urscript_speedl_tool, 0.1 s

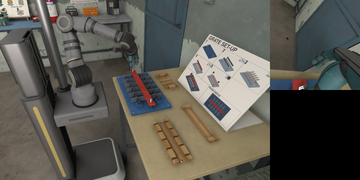R -12 473 947, 0 100 0, 37 0 93, 57, tips 12 5 104, 20 75 105, 5 74 105. Base. Camera 1408, 0 57 82, 100 1 0

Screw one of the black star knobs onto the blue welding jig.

speedl(in_tool([0.017, 0.079, 0.000, 0.00, 0.00, 0.00]), a=5)
rq_move(74)
set_thumb([0.000, 0.000, 0.000])
set_index([0.000, 0.000, 0.000])
set_middle([0.000, 0.000, 0.000])
set_base([0.000, 0.000, 0.00])
